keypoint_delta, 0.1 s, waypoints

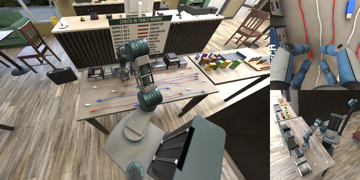R -102 659 629, 0 100 0, -54 0 -84, 39, tips 0 -30 159, 29 0 158, 0 28 158, -28 0 158. Base. Head -54 54. Camera 721, 0 81 59, 100 0 0

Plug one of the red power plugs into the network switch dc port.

R500500500498500496503500503t500500500i500500501m500500501r500500501 B500500500 E503499
